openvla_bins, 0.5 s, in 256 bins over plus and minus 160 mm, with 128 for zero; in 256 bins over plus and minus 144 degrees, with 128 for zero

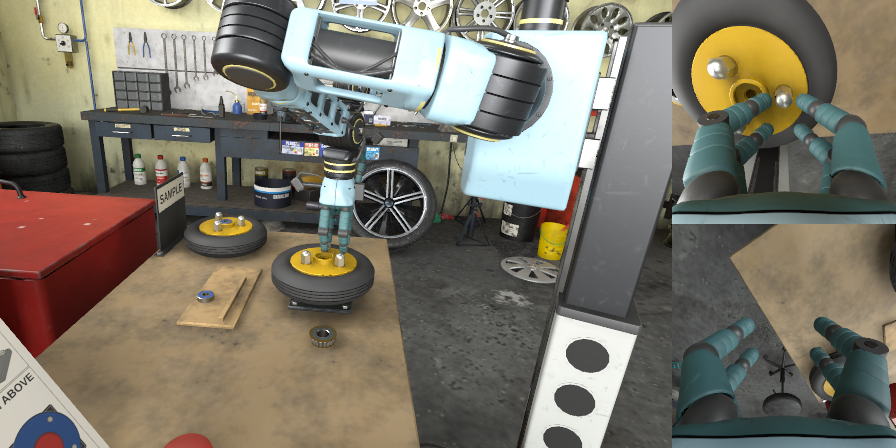R 24 -110 1073, -5 94 33, -49 26 -83, 58, tips 18 -37 131, 19 37 131, -19 37 131, -19 -37 131. L -1 35 858, -5 94 34, 14 -33 93, 23, tips 18 19 131, 19 -20 131, -19 -19 131, -19 19 131. Base. Camera 426, 5 -94 -34

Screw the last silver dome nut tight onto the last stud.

128 128 128 128 128 128 133 128 128 128 128 128 128 128 128 128 128 128 128 120 124 140 131 78 110 51 128 128 128 128 128 128 128 128 128 128 128 128 128 128 128
